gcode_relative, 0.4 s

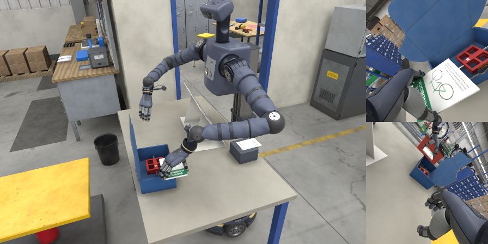R 493 -105 954, 18 5 -98, 21 97 9, 52, tips 15 13 124, 21 80 126, 4 80 125, -12 81 121, -28 83 109. L 463 429 945, 2 1 -100, -100 4 -2, 96, tips 16 11 123, 21 -109 123, 4 -103 126, -13 -105 121, -28 -99 105. Base. Camera 634 1272 1720, -22 -83 -51, -96 28 -5

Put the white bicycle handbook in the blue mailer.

T1 G91 G1 X0.0 Y0.0 Z0.0 A0.0 B0.0 C0.0 S52.1
T2 G91 G1 X38.5 Y-85.4 Z-3.0 A0.0 B0.2 C-1.4 S87.6
T2 M100 (thumb) -2.2 2.0 0.0
T2 M100 (middle) 0.1 1.0 -0.2
